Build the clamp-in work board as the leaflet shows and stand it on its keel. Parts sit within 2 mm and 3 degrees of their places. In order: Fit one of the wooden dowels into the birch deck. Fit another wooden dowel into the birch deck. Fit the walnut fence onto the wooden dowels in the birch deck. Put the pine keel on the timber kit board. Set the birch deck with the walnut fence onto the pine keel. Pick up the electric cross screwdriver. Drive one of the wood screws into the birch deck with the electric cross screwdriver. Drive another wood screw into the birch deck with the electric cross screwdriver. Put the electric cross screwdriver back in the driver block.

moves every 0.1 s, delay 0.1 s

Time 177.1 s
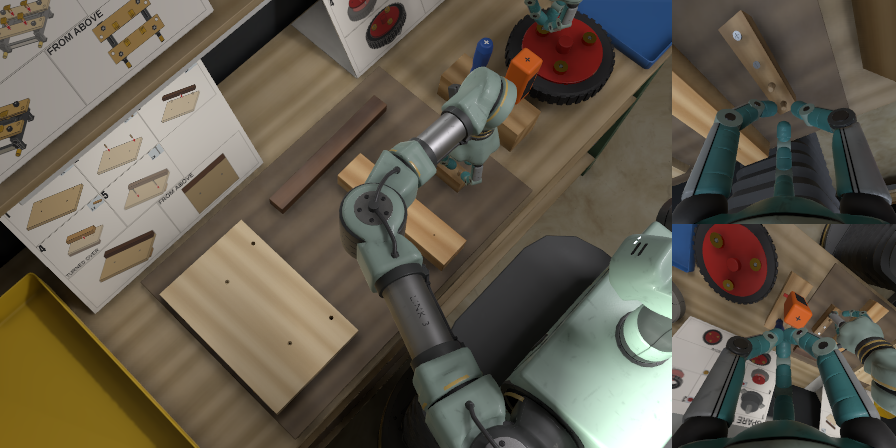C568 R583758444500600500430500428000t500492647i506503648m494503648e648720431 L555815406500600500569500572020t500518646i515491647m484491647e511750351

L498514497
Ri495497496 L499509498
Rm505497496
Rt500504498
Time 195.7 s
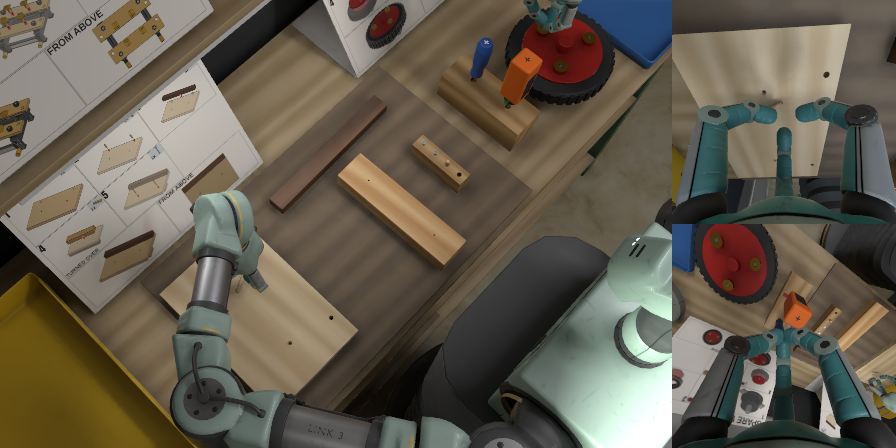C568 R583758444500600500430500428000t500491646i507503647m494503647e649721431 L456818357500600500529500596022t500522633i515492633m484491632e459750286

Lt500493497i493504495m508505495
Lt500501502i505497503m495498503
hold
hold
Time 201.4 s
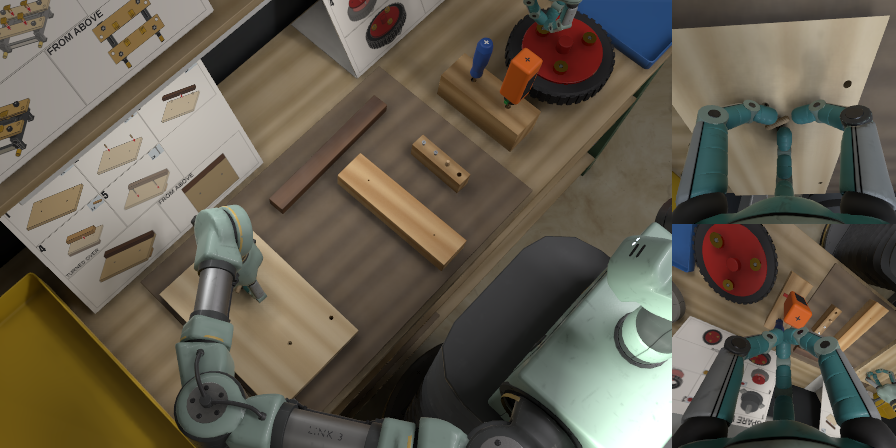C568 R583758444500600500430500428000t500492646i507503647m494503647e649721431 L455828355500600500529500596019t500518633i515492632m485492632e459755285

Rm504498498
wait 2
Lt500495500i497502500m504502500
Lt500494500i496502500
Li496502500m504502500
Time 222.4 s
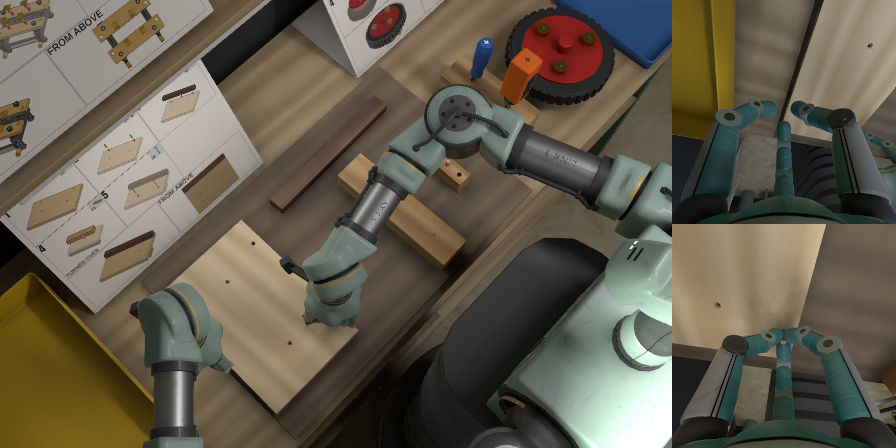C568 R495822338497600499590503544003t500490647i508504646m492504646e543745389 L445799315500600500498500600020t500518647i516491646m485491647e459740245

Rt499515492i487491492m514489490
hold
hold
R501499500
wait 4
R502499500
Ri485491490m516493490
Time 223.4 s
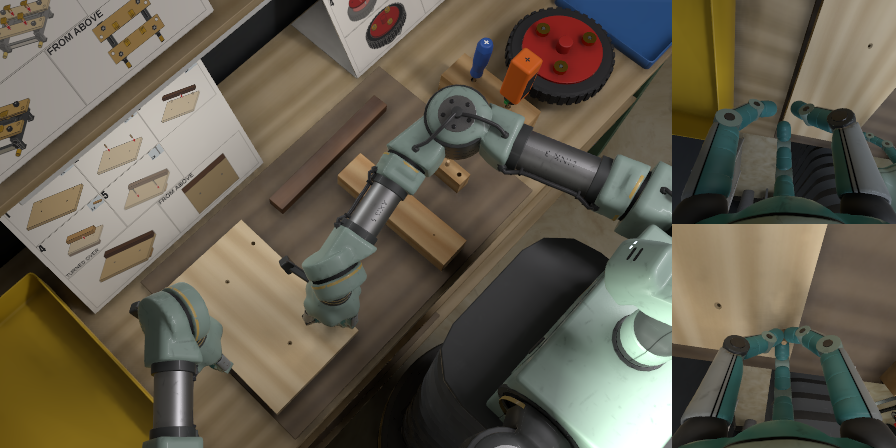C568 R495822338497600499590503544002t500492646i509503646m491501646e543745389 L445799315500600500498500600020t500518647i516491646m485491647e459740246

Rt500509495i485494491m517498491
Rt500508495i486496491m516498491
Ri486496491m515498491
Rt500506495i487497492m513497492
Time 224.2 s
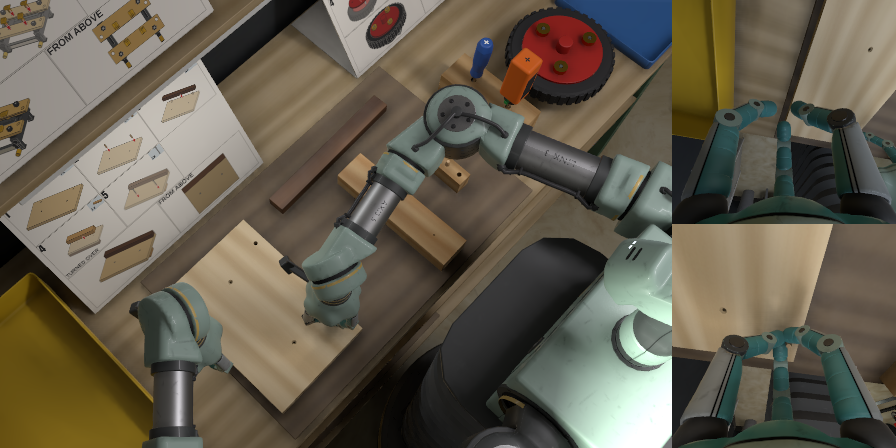C568 R495823338498600499590503544003t500492644i509503645m490501645e543745389 L445799315500600500498500600020t500518647i516491646m485491647e459740245

Rm495506502
Rt500499501i502501501m499502501
Ri499500500m501501500
R501497500t500501500i499499500m501499500
R501493500500500499500t500501500m501499500
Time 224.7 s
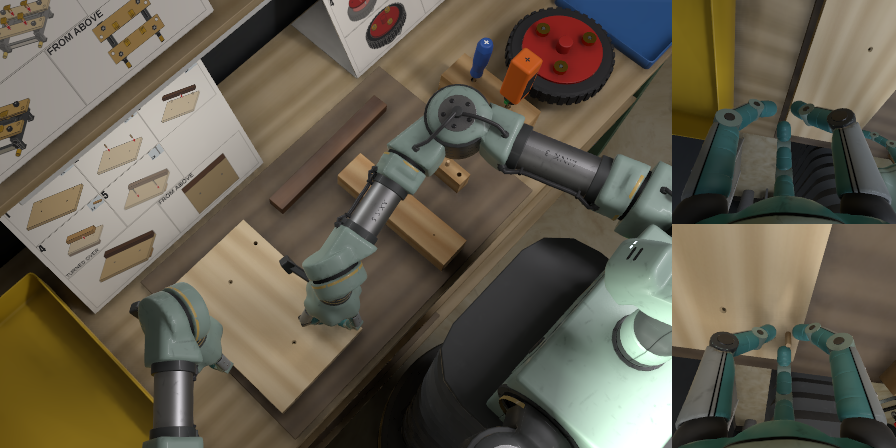C568 R495822338498600499590502544023t500481646i516510647m483510647e543744389 L445799315500600500498500600020t500518647i516491646m485491647e459740245

R501489500m501499500
R501485500501500498500t500501500
R501485500501500498500t500501500i499499499m501499499
Ri499499500m501499500
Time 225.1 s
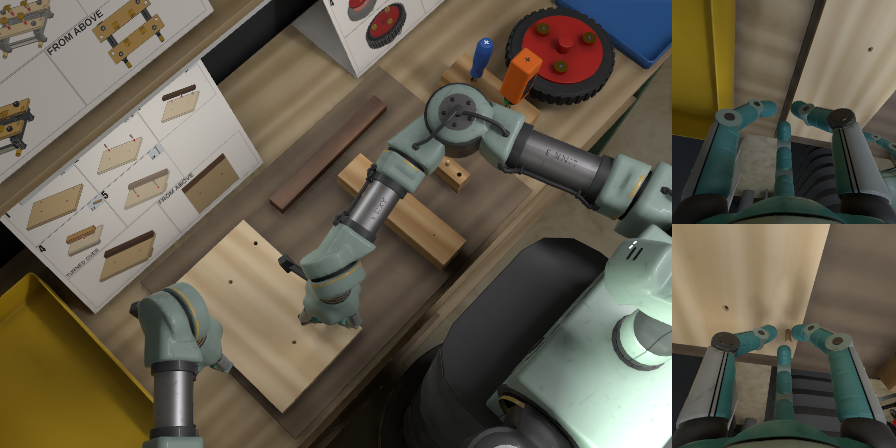C568 R495820338499600499590501544020t500482646i516509647m484509647e542743389 L445799315500600500498500600020t500518647i516491646m485491647e459740245

hold
R502497500
hold
hold
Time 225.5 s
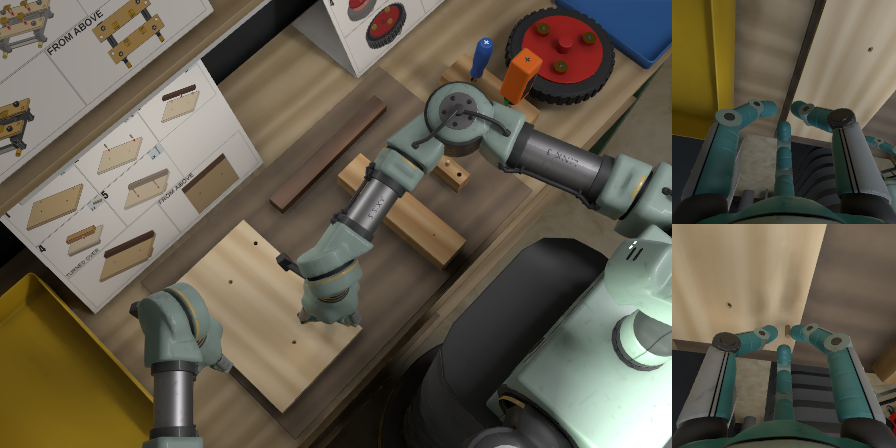C568 R495818338500600500590500544018t500483646i515509647m485508647e542741388 L445799315500600500498500600020t500518647i516491646m485491647e459740245

R505497501
R508497503
hold
hold
R503498500
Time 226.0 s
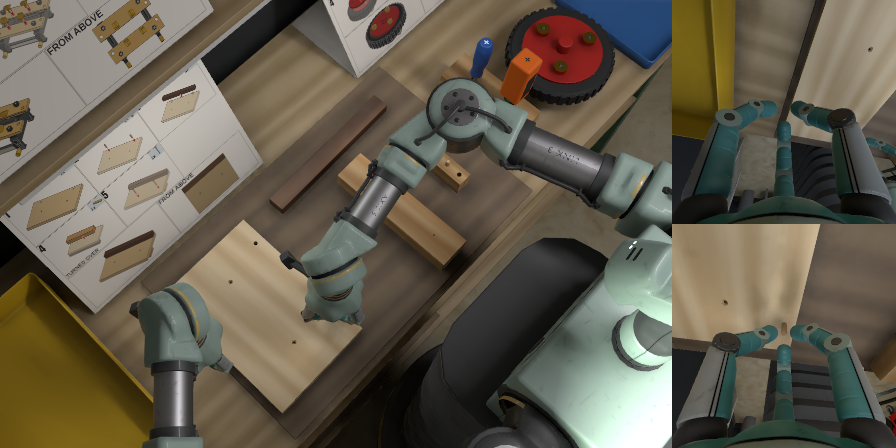C568 R497817339500600500590500544018t500483646i515509647m485508647e543740389 L445799315500600500498500600020t500518647i516491646m485491647e459740246

R502498500
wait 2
Rt500504501i495497500m505497500
hold
Rt500505500i495497500m505497500
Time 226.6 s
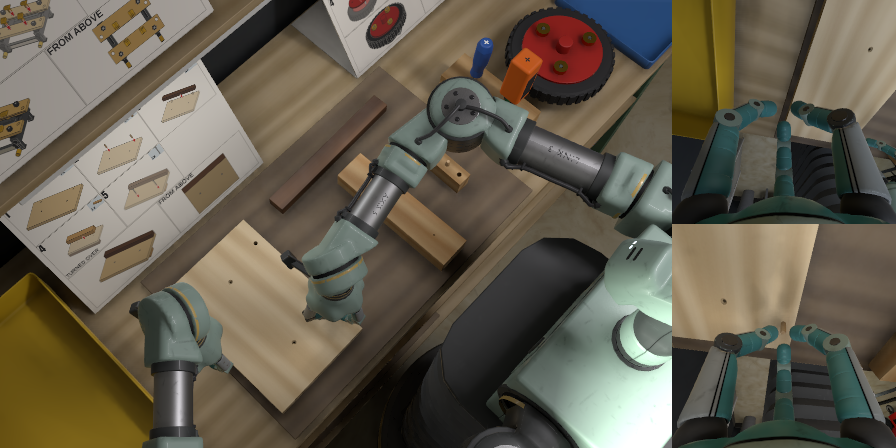C568 R497817339500600500590500544014t500485647i513507647m487507647e543740390 L445799315500600500498500600020t500518647i516491646m485491647e459740245

Rt500506499i495497499m506497499
Rt500506499i495497499m505497499
Rt500505500i495497500m505497500
Rt500504500i496498500m504498500
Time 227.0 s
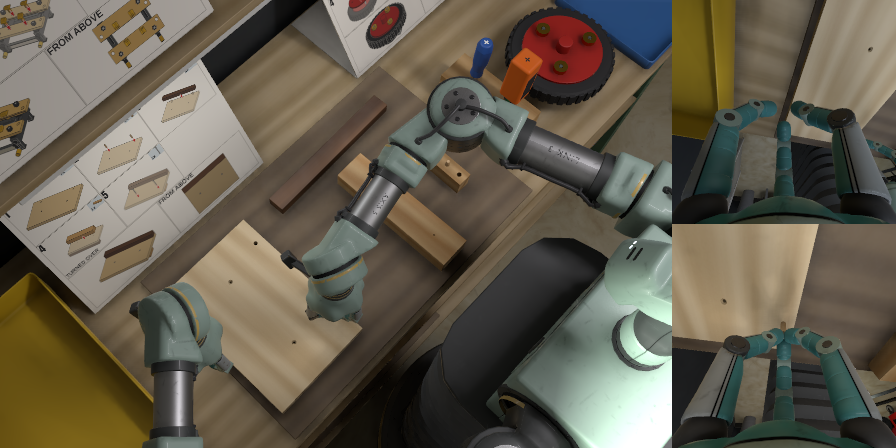C568 R497817339500600500590500544001t500491647i507504647m493504647e543740390 L445799315500600500498500600020t500518647i516491646m485491647e459740245

Rt500502499i497498498m503498498
Rt500505497i493496496m507496496
hold
Rt500505498
hold
R502501500
R502505500
R502509500
R501511500
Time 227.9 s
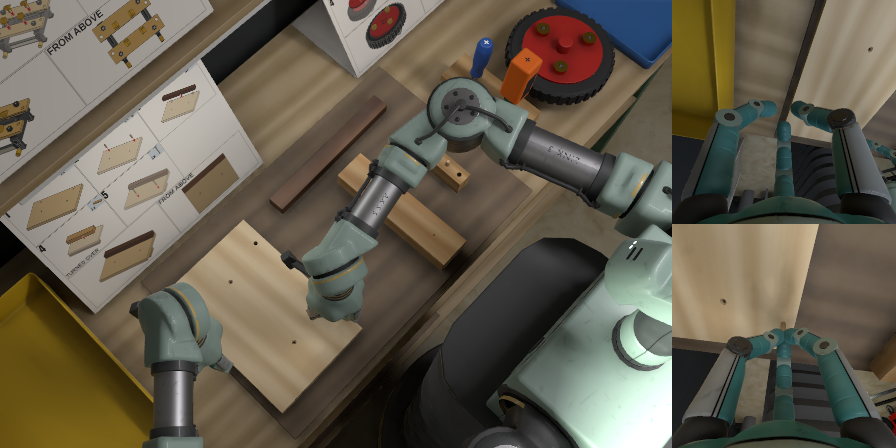C568 R497818339500600500590500544000t500492647i506504647m494504647e543741390 L445799315500600500498500600020t500518647i516491646m485491647e459740245

R501512500
R501513500t500506497i492495495m508495495
R502516500
R502518500
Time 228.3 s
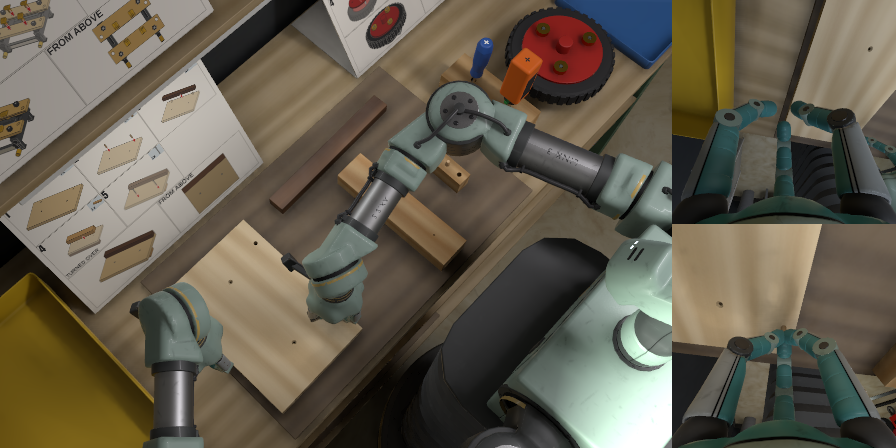C568 R497820339500600500590500544000t500494646i505503647m495503647e543743389 L445799315500600500498500600020t500518647i516491646m485491647e459740246

R502517500
hold
R502515501
hold
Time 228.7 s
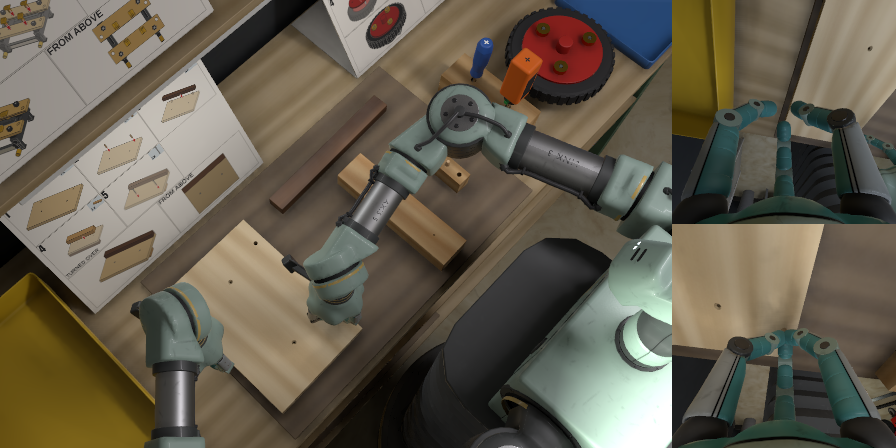C568 R497822339499600500590501544000t500495645i505503646m496504646e543744389 L445799315500600500498500600020t500518647i516491646m485491647e459740246

R502514501
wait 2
R502502501
R503490501
R503476502
R505464505500502500500 L503498501
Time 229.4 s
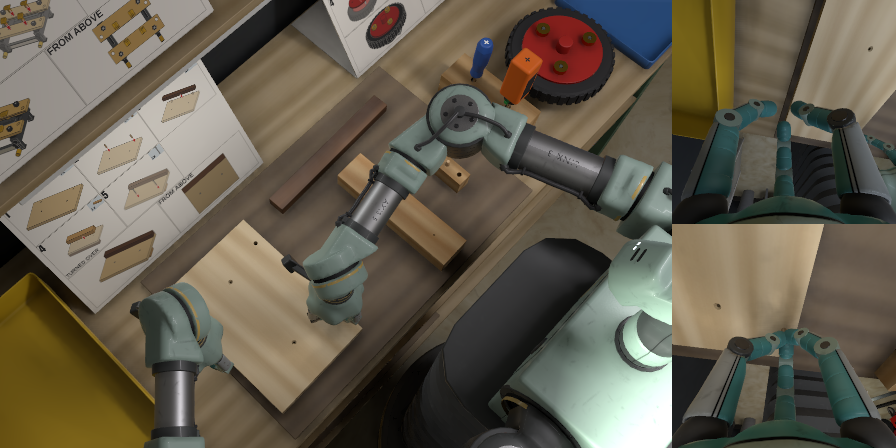C568 R497822339500600500590500544000t500496645i506503647m496505646e543743389 L445799315500600500498500600020t500518647i516491646m485491647e459740246

R513455513500505500500t500505498i490495495m508493495 L513498509500499500500
R522453524500509500500t500506497i489494494m509492494 L525499519
R531453538500513500500t500508496i487493492m511492493 L539501533500498500500
R538454549500516500500i486493491m512491492 L549503544500497500500
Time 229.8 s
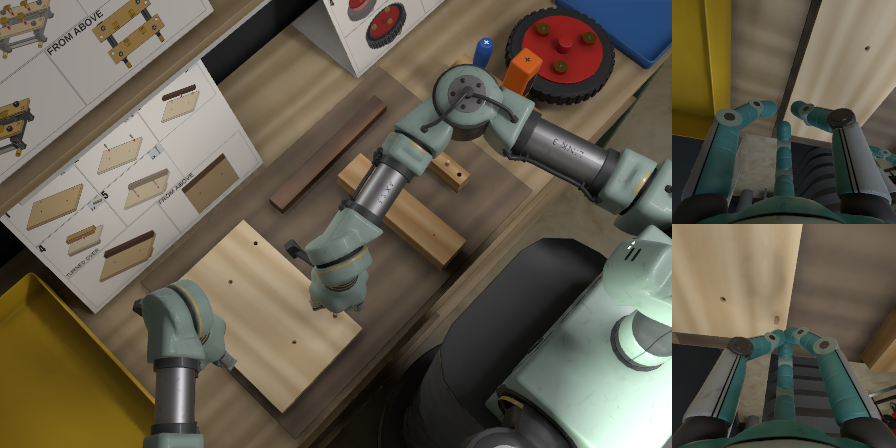C568 R499810342500600500592500540000t500494646i507503648m495505647e545735393 L447799317500600500497500600020t500518647i516491646m485491647e458740247

R542454556500518500500t500509495i485492490m513490491 L555504550500496500500
R545454558500519500500t500510495i484492490m514490491 L558504553500496500500
R545454558500520500500t500504498i491496495m506494496 L560503553500496500500
R546455557500520499500t500502499i493497497m504495497 L560503553500496500500
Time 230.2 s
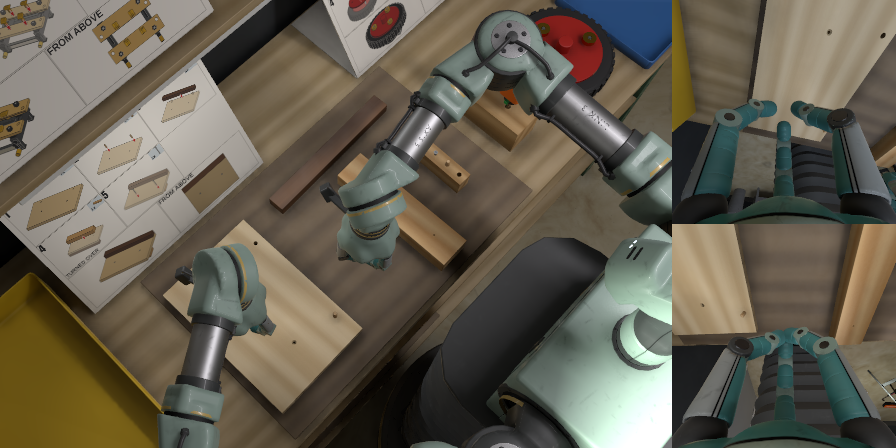C568 R511796359500600500597500523000t500494646i507503648m496505647e559725409 L463801331500600500494500600020t500518647i516491646m485491647e456742262

R546455557500520499500i493498497m504496497e563476537 L561503552500496500500
R546455558500520499500e565479533 L561504552500496500500
R545455558500520500500 L560504553501496500500
R545455558500520500500i493497496 L560504553501496500500
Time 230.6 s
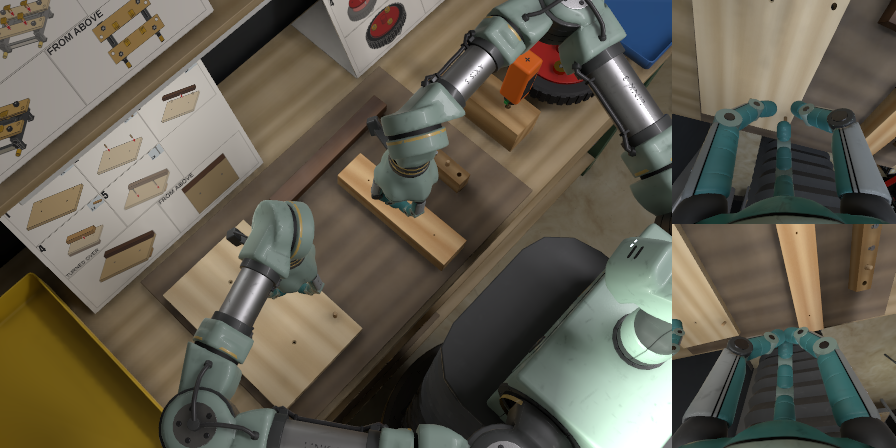C568 R525782377500600500600500501000t500493646i507504648m495505647e579717422 L481802348500600499489501599020t500518647i516491646m485491647e457745283

R546456558500520500500 L560504553500496500500
R547457558500520499500 L560504553500496500500
R549463559500520499500 L560503553500496500500
R551469560500520499500i493498496 L560503552501496500500
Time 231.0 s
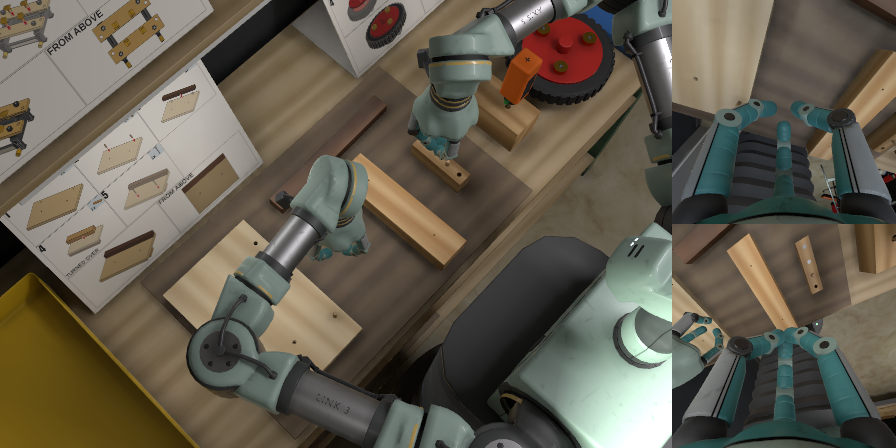C568 R539768396499600500598501479000t500493646i507504648m495505647e601710428 L500804365500600499485501599020t500518647i516491646m485491647e464747305

R553478561500519500500 L560503552501496500500e544510563
R555485562501519500500 L560504552501496500500
R556490562501518500500t500502498i494498497 L559504552501496500500
R557493562501518499500 L559504552501496499500
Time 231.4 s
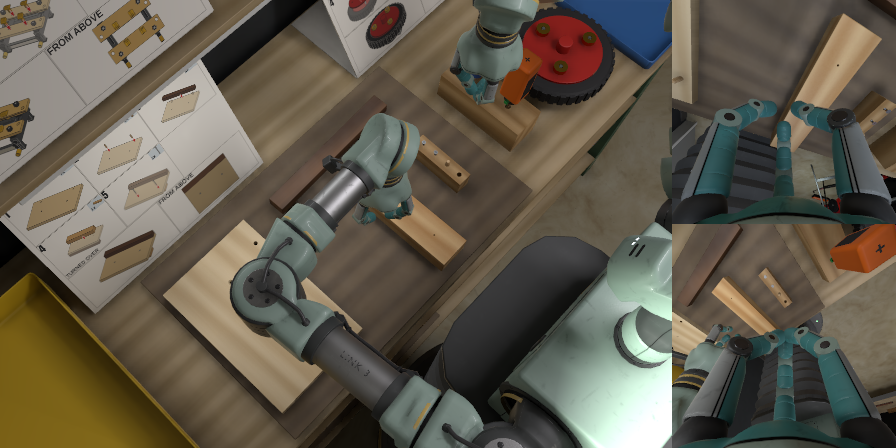C568 R555760416499600499591500459000t500494646i508504648m495505647e624709431 L518805382500600499481501598020t500518647i516491646m485491647e478750326

R556494561500518499500 L559504552501496500500
R554495558500518499500 L558504551501496500500
R546496549500515499500 L553505546501496500500
R536497538501512499500t500503499 L546508540501497500500
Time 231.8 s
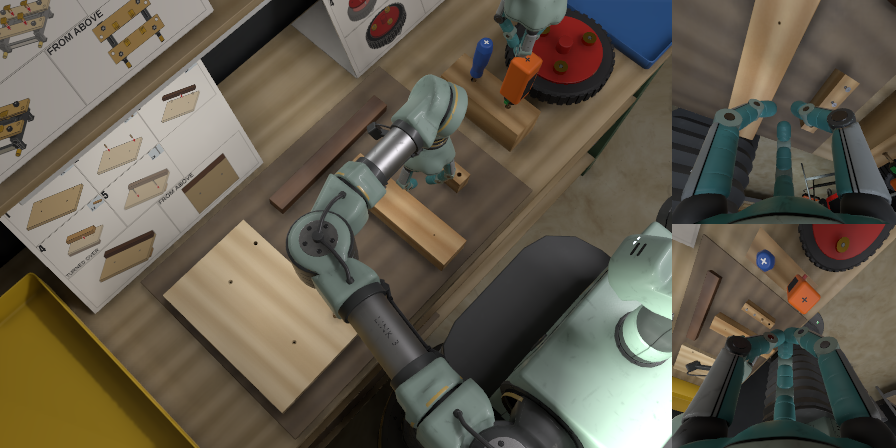C568 R572759436500600499581500442000t500493646i508504648m495505647e642712430 L537807400500600499476501597020t500518647i516491646m485491647e496750342

R522497523 L532514527
L519519515501499500500
L507516505501499500500
L502510500
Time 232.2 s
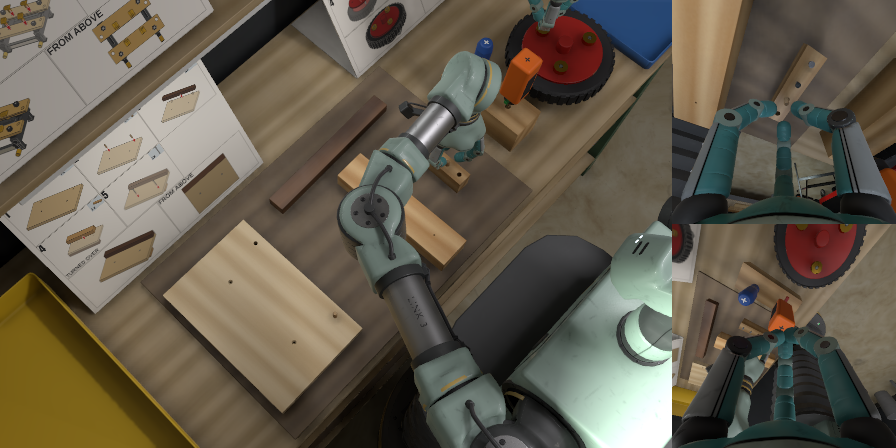C568 R582758446500600500575500434000t500493646i508504648m495505647e648713428 L549811410500600499474501596020t500518647i516491646m485491647e511752351

hold
hold
R501499499
hold
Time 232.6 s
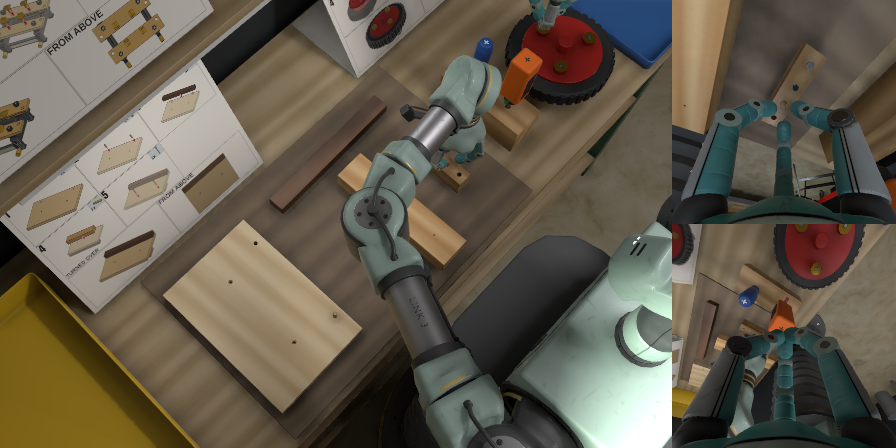C568 R582758446500600500575500433000t500493646i508504648m495505647e648713428 L549814411500600500473500596020t500518647i516491646m485491647e512754351

hold
hold
R499498497
R498498496 L499499497
hold
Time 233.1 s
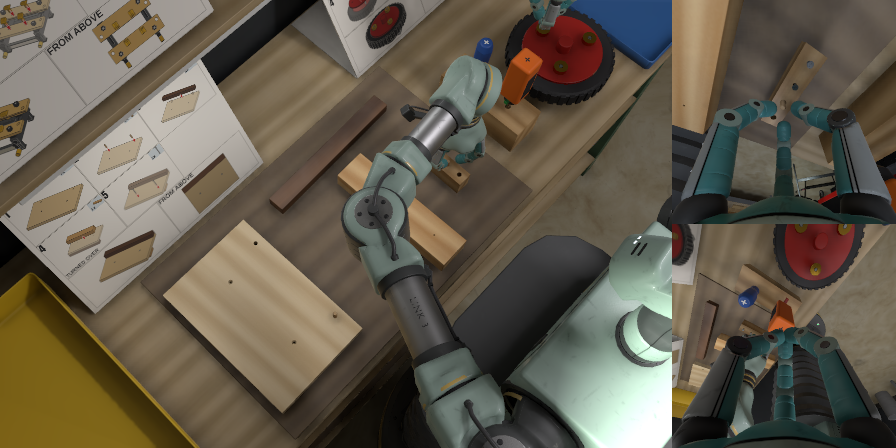C568 R582758446500600500575500433000t500493646i508504648m495505647e648713428 L549814411500600500473500596020t500518647i516491646m485491647e512754351

hold
L499498498
hold
hold
L500504498e503507500
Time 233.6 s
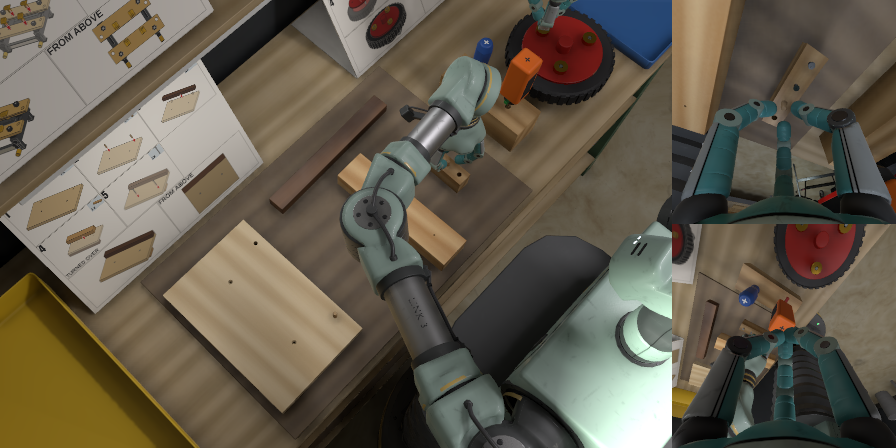C568 R581758446500600500575500433000t500493646i508504648m495505647e648713428 L549814411500600500473500596020t500518647i516491646m485491647e511754351

L501510497e503512499
L501514497
L500514497
L500509498
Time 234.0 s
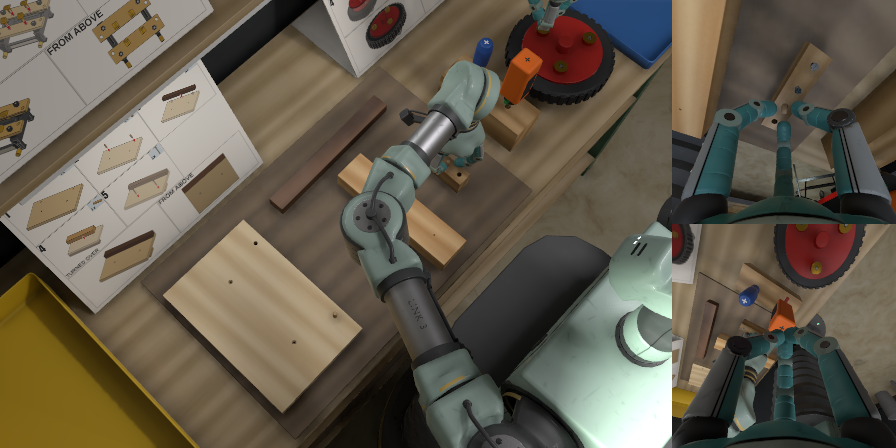C568 R581758446500600500575500433000t500493646i508504648m495505647e648713428 L549817410500600500473500596020t500518647i516491646m485491647e512756350

L500505498
hold
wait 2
Lt500495500i497502500m504502500
Li496502500m504503500
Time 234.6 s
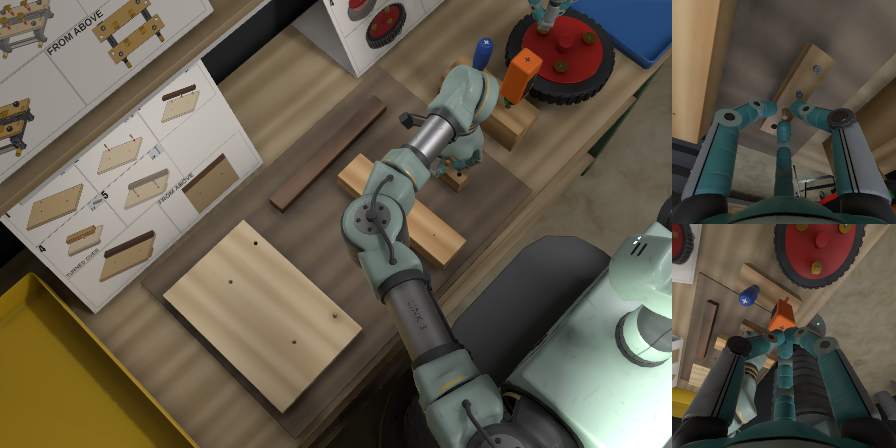C568 R581758446500600500575500433000t500493646i508504648m495505647e648713428 L549819410500600500473500596020t500518647i516491646m485491647e512758350

Rm504496497 Lt500495500i496502500m504503500
Lt500495500i496503500m505503500
Lt500495500i496503500m505502500
Lt500495500i496503500m505503500
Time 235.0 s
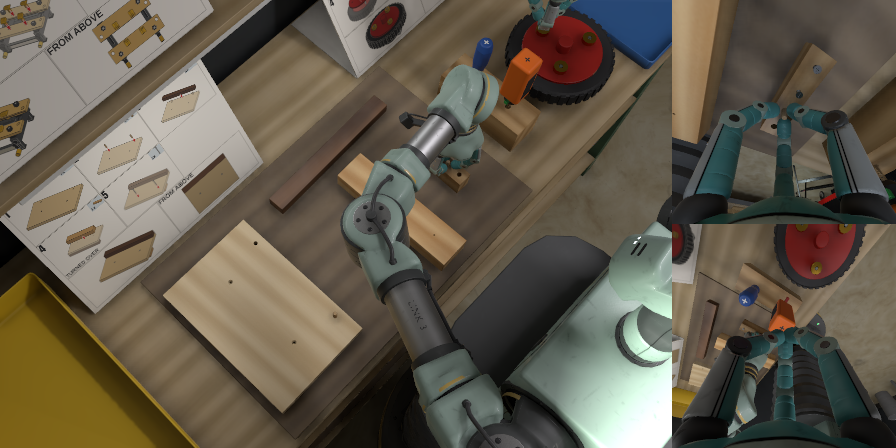C568 R581758446500600500575500433000t500493646i508504648m495505647e648713428 L549819410500600500473500596009t500512647i512493647m489494647e512758350

Lt500499500i497501500m501500500
Lt500494497i493504496m507504496
Lt500489493i486507491m514508491
Lt500485491i482510487m518511487
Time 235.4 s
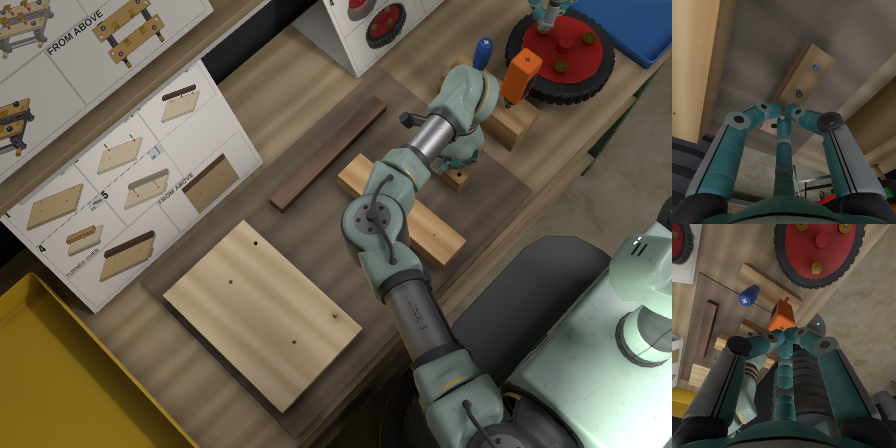C568 R581758446500600500575500433000t500493646i508504648m495505647e648713428 L549819410500600500473500596004t500509647i510495647m491495647e512758350

hold
Lt500487493i484510489m518510488
hold
Li484509489
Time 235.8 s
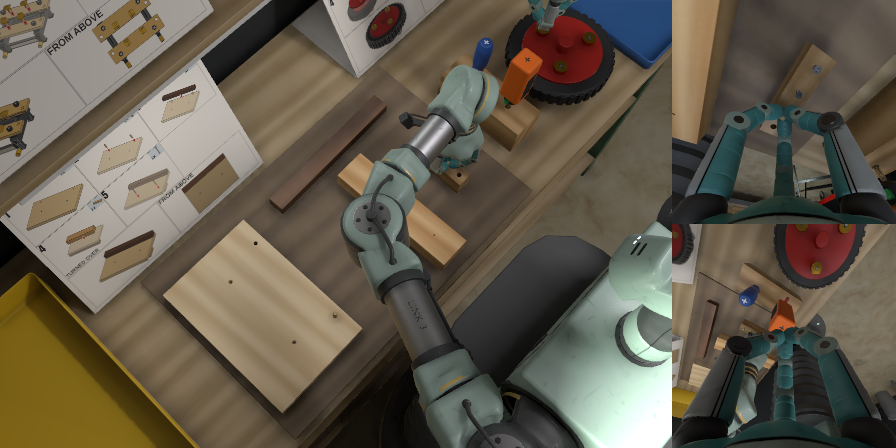C568 R581758446500600500575500433000t500493646i508504648m495505647e648713428 L549819410500600500473500596002t500508646i509495646m492496646e512758350

hold
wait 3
L500497498
L500488498
L499477498
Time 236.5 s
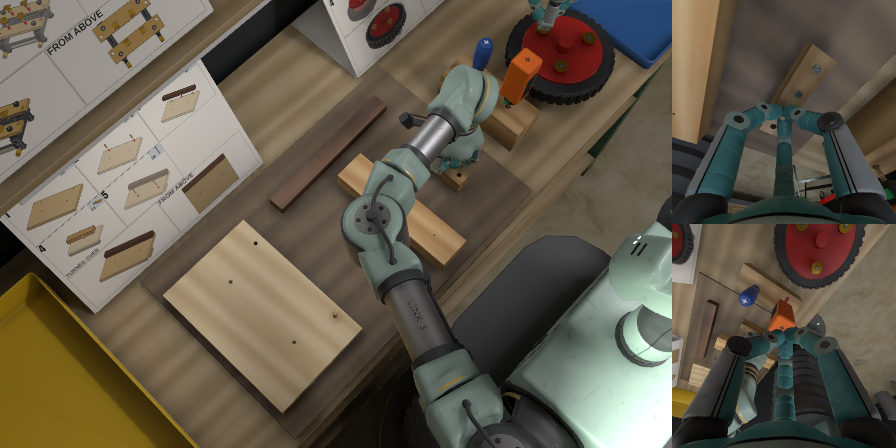C568 R581758446500600500575500433000t500493646i508504648m495505647e648713428 L549819410500600500473500596002t500508646i509495646m492496646e512758350

L496469497
L490468494
L474474488
L458483481
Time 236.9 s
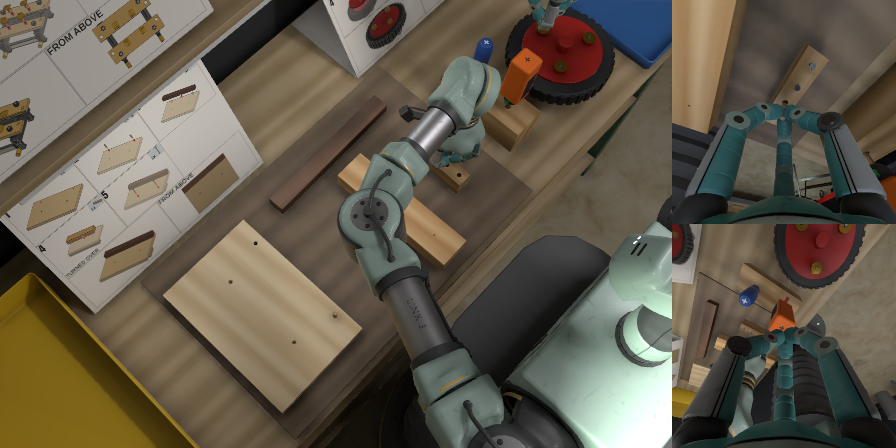C568 R581758446500600500575500433000t500493646i508504648m495505647e648713428 L548812410500600500473500596002t500508646i509495646m492496646e510753350

L443491475
L436496471e450500468
L432498469e450502464
L432499469
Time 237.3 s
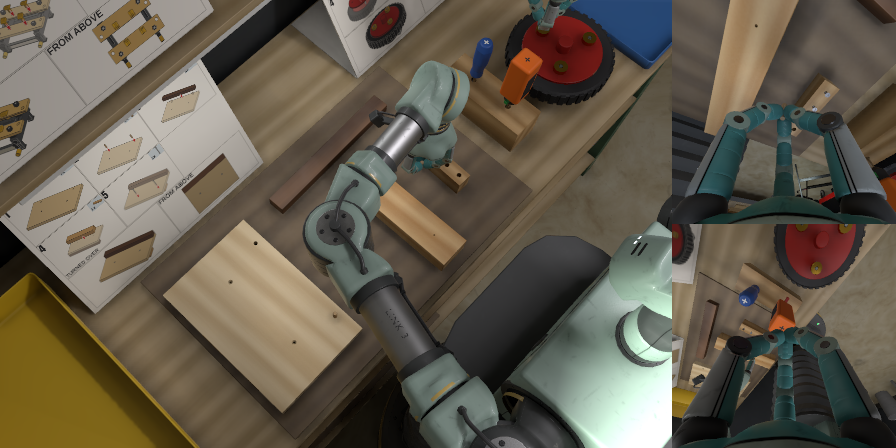C568 R581758446500600500575500433000t500493646i508504648m495505647e648713428 L533808404500600500473500596002t500508646i509495646m492496646e497750343

L431499469
Rm505496497 L432498469
L431498469
L431499469
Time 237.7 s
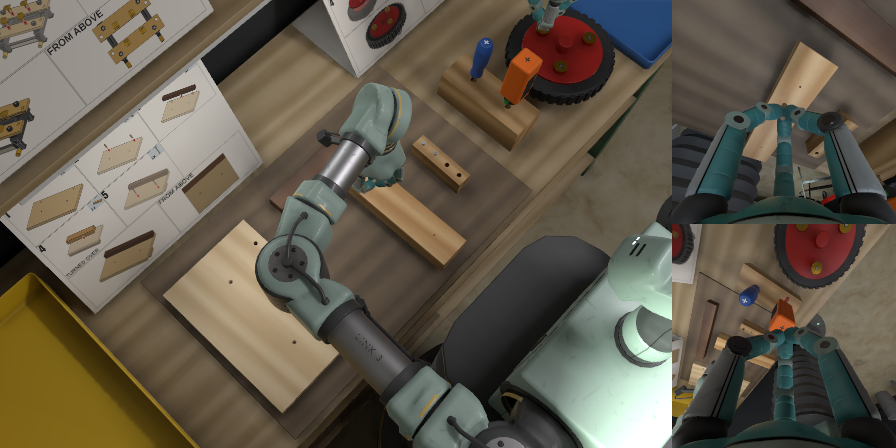C568 R581758446500600500575500433000t500493646i508504648m495505647e648713428 L511808395500600500473500596002t500508646i509495646m492496646e482750330

L431499469
L431499469
L431498469e476498461
L432499469
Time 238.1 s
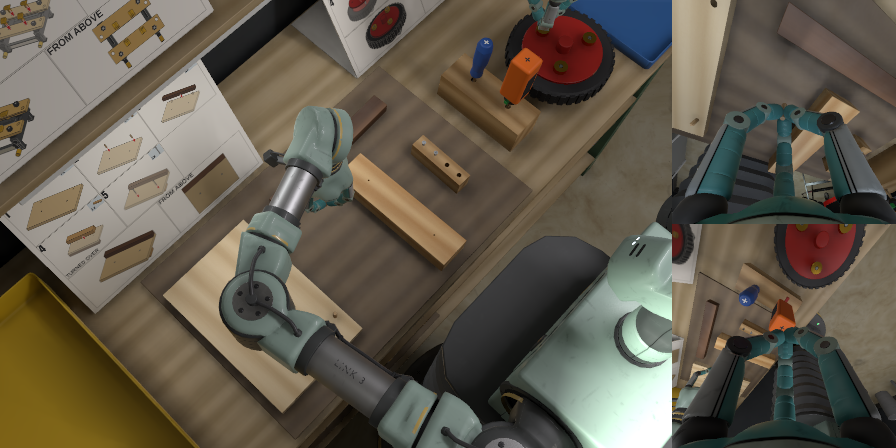C568 R581758446500600500575500433000t500493646i508504648m495505647e648713428 L490808385500600500473500596002t500508646i509495646m492496646e471748317

L434501470
L439505473
L453513479
L468521485
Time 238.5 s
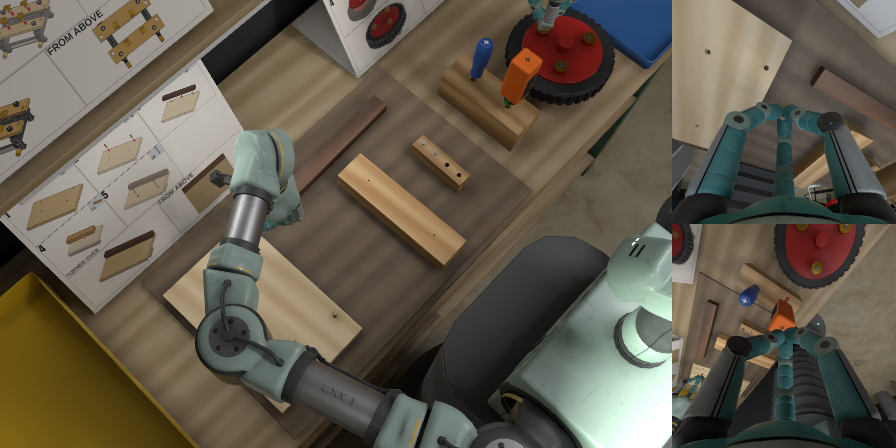C568 R581758446500600500575500433000t500493646i508504648m495505647e648713428 L466809375500600500473500596002t500508646i509495646m492496646e464748304

L483528491
L493528495
L498521497m518509488
hold
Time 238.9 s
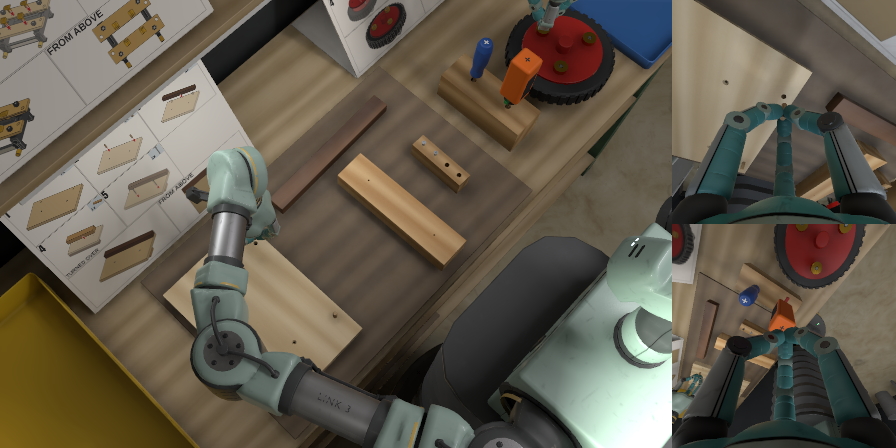C568 R581758446500600500575500433000t500493646i508504648m495505647e648713428 L461816373500600500473500596002t500508646i509495646m492496646e464752302

hold
hold
hold
hold
hold
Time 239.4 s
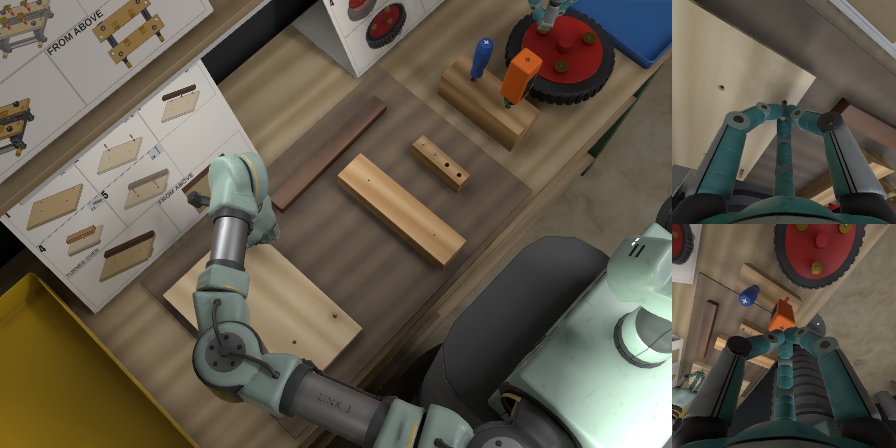C568 R581758446500600500575500433000t500493646i508504648m495505647e648713428 L460819373500600500473500596002t500508646i509495646m492496646e464754302

L500499499
L501499499
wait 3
L500500500496500499500
L500502501493500499500
L500504502493500499500
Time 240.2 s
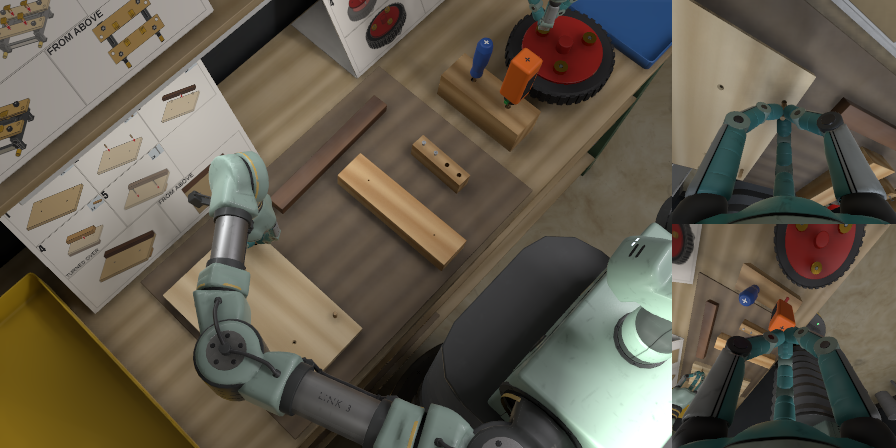C568 R581758445500600500575500433000t500493646i508504648m495505647e648713428 L461820373501600497473503596002t500508646i509495646m492496646e465753305

L500506501495500499500
L500507499
L500507498
hold
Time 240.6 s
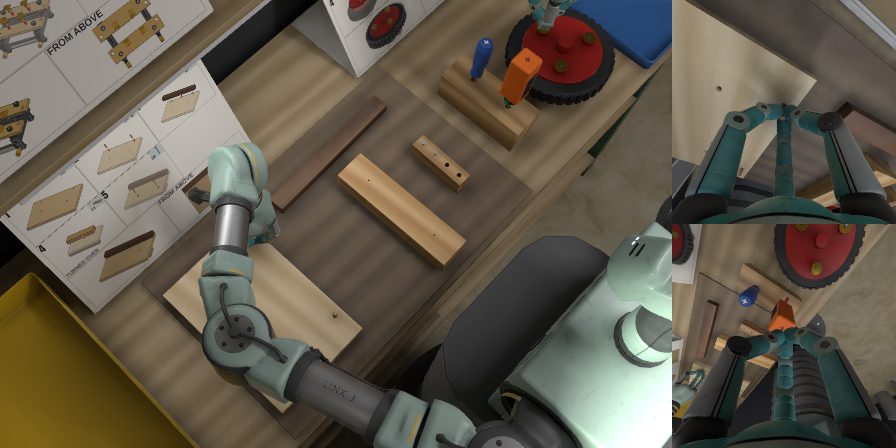C568 R581758446500600500575500433000t500493646i508504648m495505647e648713428 L460822374501600492473508596002t500508646i509495646m492495646e466753308

L501504498
hold
hold
hold
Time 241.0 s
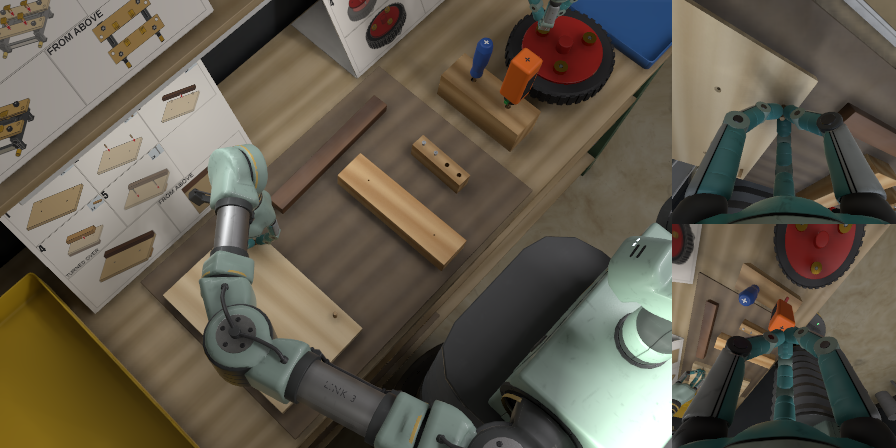C568 R581758446500600500575500433000t500493646i508504648m495505647e648713428 L460822374501600492473508596002t500507646i509495646m492496646e466754308

L500499498
hold
Lt500488493i482508489m518508489
hold
hold
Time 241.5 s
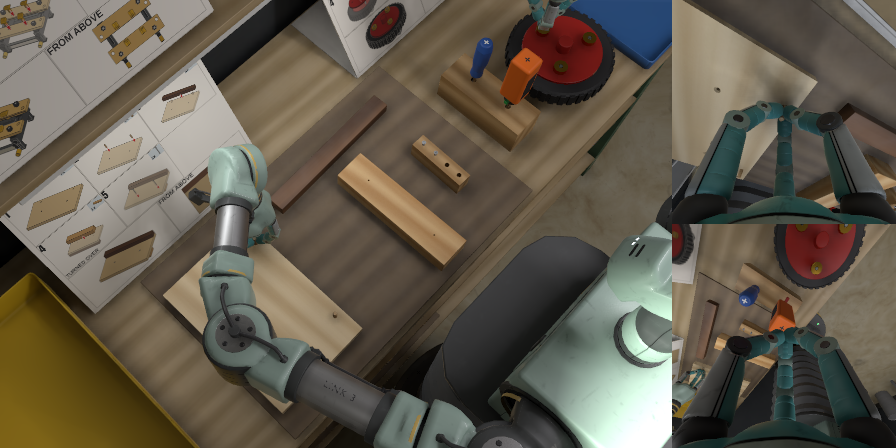C568 R581758446500600500575500433000t500493646i508504648m495505647e648713428 L460822374501600492473508596001t500507646i510496646m492497646e467754308

Lt500489494i481506489
hold
hold
Lt500491495i483506490m517506489
Lt500497498i491503496m508501496
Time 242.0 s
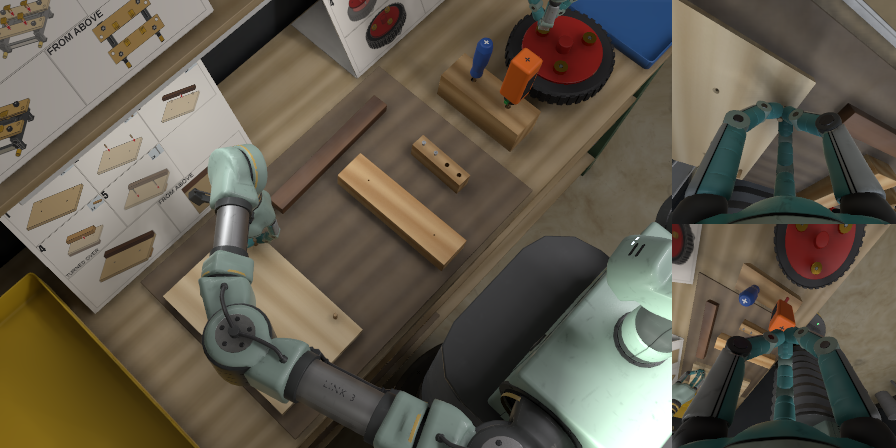C568 R581758446500600500575500433000t500493646i508504648m495505647e648713428 L460823374501600492473508596000t500504644i509497645m493499645e466754308

L501498498t500507501i505497502m496496501
Lt500513501i509493502m491493501
Lt500512501i507494501m492493501
Lt500508501
